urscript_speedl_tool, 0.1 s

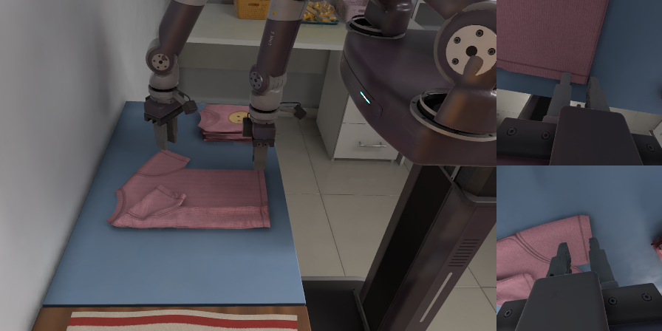R -166 558 819, -1 100 0, 48 1 88, 27. L 68 567 769, 1 100 -1, -7 1 100, 23. Base. Camera 1391, 4 60 80, 100 -7 0

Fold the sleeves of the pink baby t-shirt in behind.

speedl(in_tool([-0.002, 0.005, 0.040, 0.00, 0.00, 0.00]), a=5) # right
rq_move(180) # right
speedl(in_tool([-0.009, 0.002, 0.035, 0.00, 0.00, 0.00]), a=5) # left
rq_move(192) # left
set_base([0.000, 0.000, 0.00])
